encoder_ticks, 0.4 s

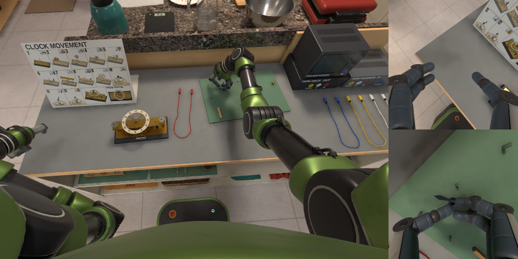R joints 3 40 46 38 -71 108, 727 -186 16, 0 0 -100, -47 -88 0, 1, tips 0 -9 129, 12 12 131, -12 6 129. L joints 59 3 132 49 -106 91, 388 535 215, 39 38 -84, 70 -71 0, 67, tips 0 43 145, 12 -41 147, -12 -41 147. Torso joints 617. Base. Camera 96 -3 802, 44 -3 -90, -7 -100 0
2078,2507,2574,2478,1241,3274,1,0,-9,129,12,12,131,-12,6,129,2717,2082,3551,2608,841,3080,67,0,43,145,12,-41,147,-12,-41,147,617,0,0,2048

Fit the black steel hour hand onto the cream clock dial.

2078,2504,2593,2475,1229,3285,0,0,-4,126,12,6,128,-12,4,128,2717,2082,3551,2608,840,3080,66,0,42,145,12,-41,146,-12,-41,146,617,0,0,2048
